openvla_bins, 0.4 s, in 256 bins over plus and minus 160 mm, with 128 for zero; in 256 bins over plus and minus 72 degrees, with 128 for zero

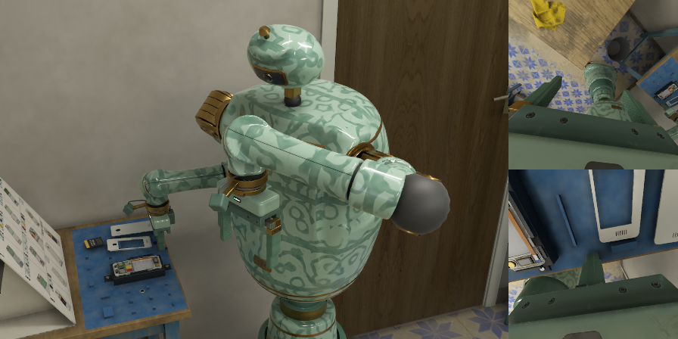R -277 228 1896, 1 89 45, -31 -43 85, 0. L -10 137 1137, 1 89 46, -69 -33 64, 110. Base. Camera 1074, -1 -89 -45

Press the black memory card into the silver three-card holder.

131 126 128 128 128 128 1 128 128 128 128 128 128 255 128 128 128
